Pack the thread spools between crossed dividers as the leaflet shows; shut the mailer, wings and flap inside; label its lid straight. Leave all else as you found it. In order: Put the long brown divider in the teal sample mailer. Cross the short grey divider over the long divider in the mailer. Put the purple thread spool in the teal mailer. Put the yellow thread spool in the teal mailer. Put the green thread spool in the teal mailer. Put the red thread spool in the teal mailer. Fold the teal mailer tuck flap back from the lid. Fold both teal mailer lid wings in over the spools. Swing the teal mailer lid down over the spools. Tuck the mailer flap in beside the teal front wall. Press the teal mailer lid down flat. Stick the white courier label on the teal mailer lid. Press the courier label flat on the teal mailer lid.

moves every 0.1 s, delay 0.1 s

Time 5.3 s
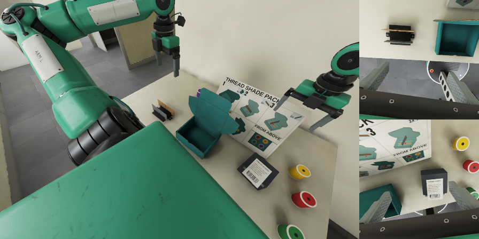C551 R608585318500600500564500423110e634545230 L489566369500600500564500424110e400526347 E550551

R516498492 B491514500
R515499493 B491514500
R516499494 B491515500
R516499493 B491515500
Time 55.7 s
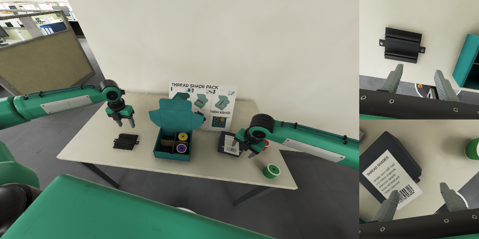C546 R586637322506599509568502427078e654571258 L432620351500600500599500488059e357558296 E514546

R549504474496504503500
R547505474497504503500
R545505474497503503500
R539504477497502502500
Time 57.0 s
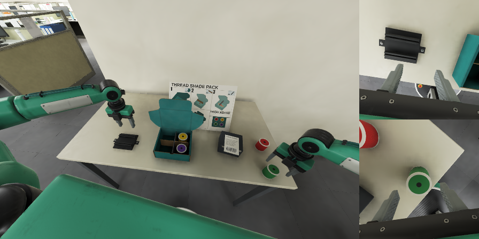C546 R617641305500600501562501422078e664566226 L432620351500600500599500488059e357558297 E514546

R500514500
R500517500
R500516499
R499512499
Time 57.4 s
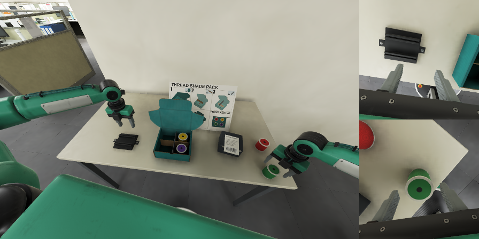C546 R618648305500600500562500421078e663568228 L432620351500600500599500488059e357558297 E514546

R499507499
R500503499
hold
hold
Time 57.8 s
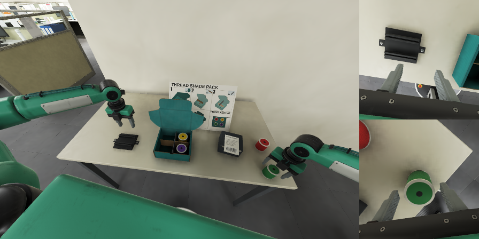C546 R617650305500600500562500421078e663569228 L432620351500600500599500488059e357558297 E514546

R500499499500500500460
R500499499500500500460
R500499499500500500460
R500499499500500500490
R500499499500500500490
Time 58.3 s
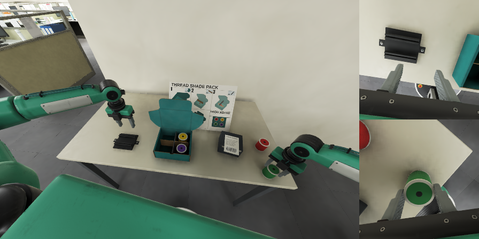C546 R618650305500600500562500421054e663569228 L432620351500600500599500488059e357558297 E514546

R500499499500500500490
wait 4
R499487499
R499472499
R498458500
R493453501
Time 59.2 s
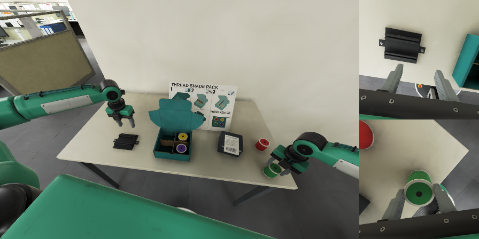C546 R617642305500600500562500421054e663566226 L432620351499600500599500488059e357558297 E514546

R477461504
R461475508e495497533
R451485511e493500542
R448491512e489504547
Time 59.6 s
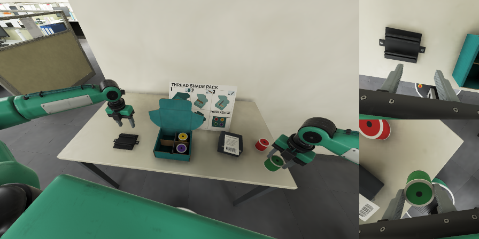C546 R605628308500600500562500421054e662564238 L432620351499600500599501488059e357558297 E514546

R447494511e486504549
R448494511
R448494511
R447494511
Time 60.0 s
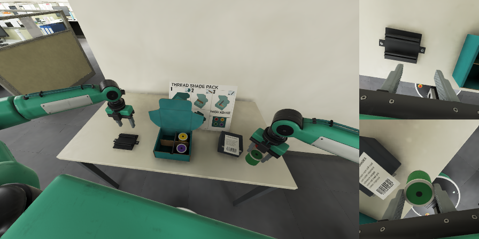C546 R582625313500600499562500421054e654566259 L432620351499600500599500488059e357558297 E514546

R447494511
R448494511501500500500e470501547
R448495511e466500546
R448496511e462503544
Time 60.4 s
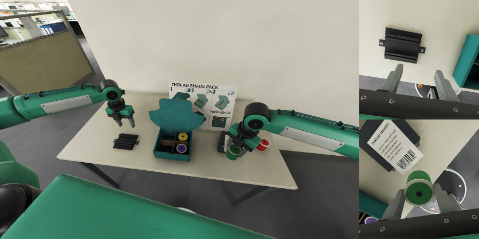C546 R559623318500600500562500421054e640567280 L432620351499600500599500488059e357558296 E514546

R448497511e460503541
R448498511e458503538
R448500511e455504535
R449501510e454504531
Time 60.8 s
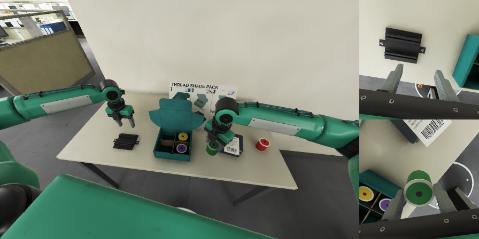C546 R536622323500600500562499421054e622568297 L432620350500600500599500488059e357558296 E514546

R448502510501500501500e455505527
R449503510e454504524
R449504511e451503522
R449504511
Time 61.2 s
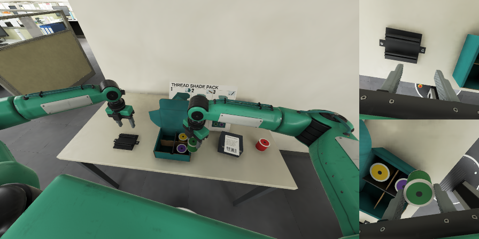C546 R513624328500600500562500421054e601570308 L432621350500600500599500488059e357558296 E514546

R449504510
R451505510
R459504509
R468503507
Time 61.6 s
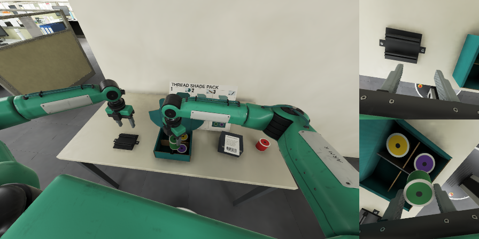C546 R493626333500600500562500421054e584572313 L433620350500600500599500488059e358558296 E514546

R478501504
R486500502e484498502
hold
R499499499
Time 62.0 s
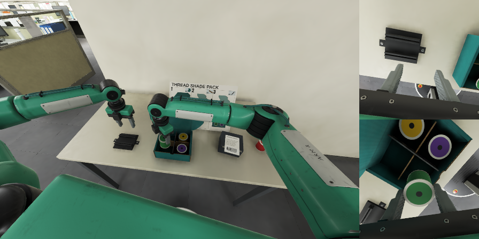C546 R482627335500600500562500421054e573572314 L433620350500600500599500488059e358558296 E514546

hold
R501499499
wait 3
R502499499
hold
hold
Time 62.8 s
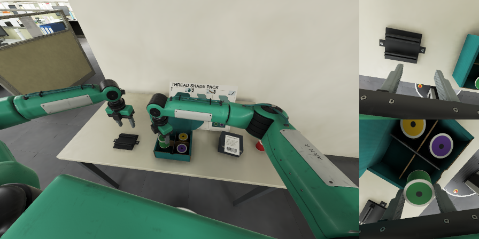C546 R482627335500600500562500421054e573572314 L433620350500600500599500488059e358558296 E514546

hold
R500511498
R501523498
R501530498
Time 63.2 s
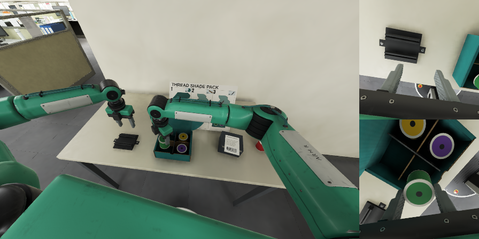C546 R482632335500600500562500421054e573575314 L433620350500600500599500488059e358558296 E514546

R501531499
R500529499
R501523499e497510498
R501516499
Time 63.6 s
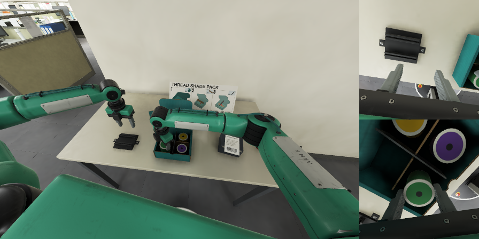C546 R482644335500600500562500421054e572581312 L433620350500600500599500488059e358558296 E514546

R501511499
R501507499
R501504499500500500510
R500501499500500500505
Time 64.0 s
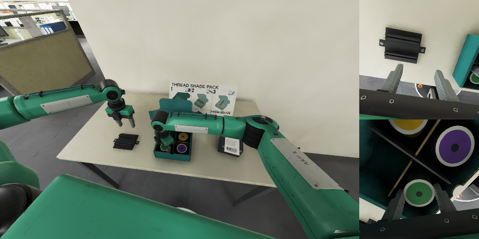C546 R482649335500600500562500421064e572583312 L433620350500600500599500488059e358558296 E514546

hold
hold
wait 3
R501487498
R502475499
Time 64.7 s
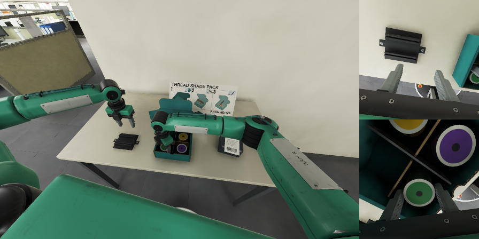C546 R482649335500600500562500421059e572582312 L433620350500600500599500488059e358558296 E514546

R506464499
R513460499501499499500e511476504
R530471500502498499500
R547486502503498498519
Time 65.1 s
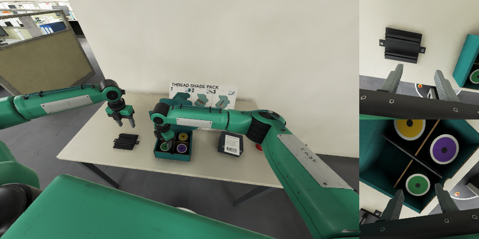C546 R486634335500600502563501422059e579574313 L433620350500600500599500488059e358558296 E514546

R556495502503497497500
R556496502502497497500
R555497502502497497500e544492487
R554497502503497497500e543490485
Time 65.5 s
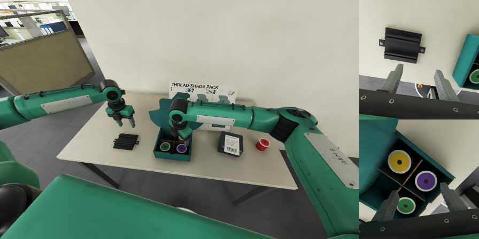C546 R509631337504600506566502425078e599571308 L433620350500600500599500488059e357558296 E514546

R555497502503497497500e543491482
R555497502503498497500e543493479
R556498501503498497500e541493477
R554500501503497497500e538492476
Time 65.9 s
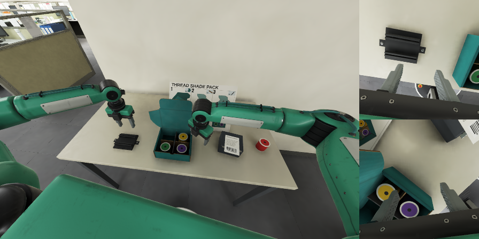C546 R533631338507599511569503428078e619567299 L432620350500600500599500488059e357558296 E514546

R555500502503497497500
R555501502502497497500
R555503502502497497500
R554504502503498497500
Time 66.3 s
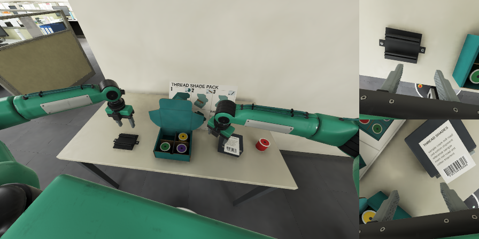C546 R554631340510598515572503431078e631565290 L432620350500600500599500488059e357558296 E514546

R554505502503498497500e527496470
R554506502503497497500e526494469
R554506502503497496500
R555507501503498496500
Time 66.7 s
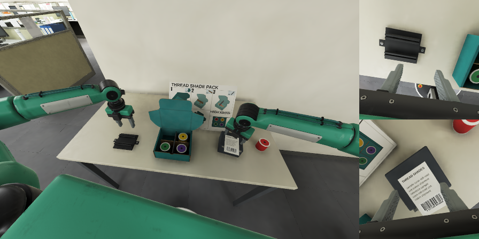C546 R581634341515597520575502434078e647564272 L432620351500600500599500488059e357558296 E514546

R554507502503498497500
R554508502503497497500e517499470
R553508502503497497500e513498474
R551507502503498497500e512498475
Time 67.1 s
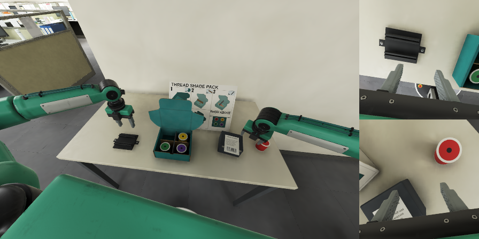C546 R604637343518595525578501438078e655563259 L432620351500600500599500488059e357558296 E514546

R545506501502498497500
R536505501502498498500
R524503501
R515501500501499499500
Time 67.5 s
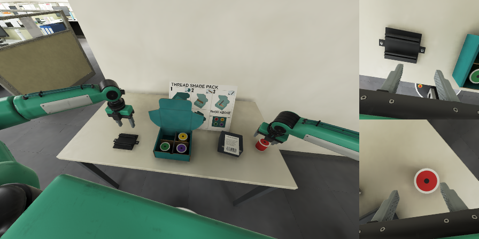C546 R622640344520594529580501440078e658564251 L432620351500600500599500488059e357558296 E514546

R507499499
hold
hold
hold
